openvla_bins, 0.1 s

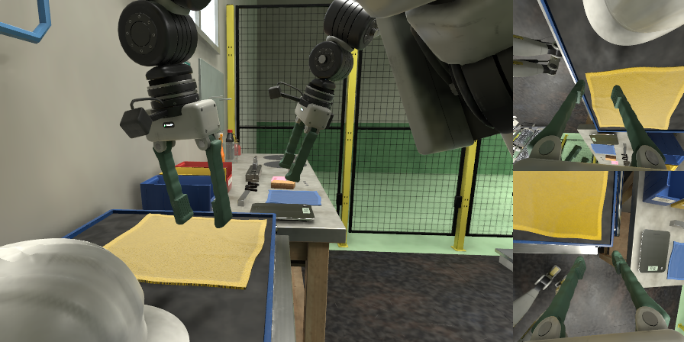R 80 -6 753, -30 88 38, -13 -43 89, 56. L -81 63 478, 16 94 30, -89 1 46, 56. Camera 1238, 0 -98 -18

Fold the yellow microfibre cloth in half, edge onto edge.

123 136 130 122 151 143 102 134 133 130 131 141 132 102
